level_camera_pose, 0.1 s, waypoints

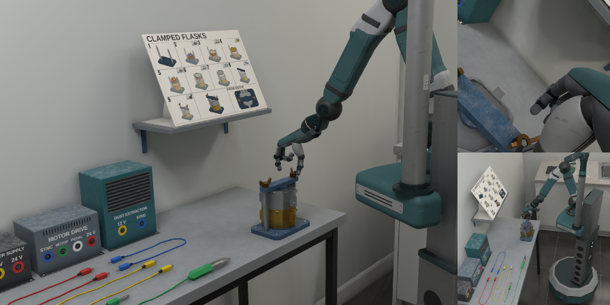R 167 439 1570, -7 100 5, -79 -8 61, 32, tips 15 14 124, 15 78 125, 6 44 74. Base. Camera 615, -1 23 97, 100 4 0
R542610642493600505421492561032t500500500i500500500m500500500 B500500500

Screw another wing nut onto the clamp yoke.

R540610642493600505420492560031t502501500 B501500501
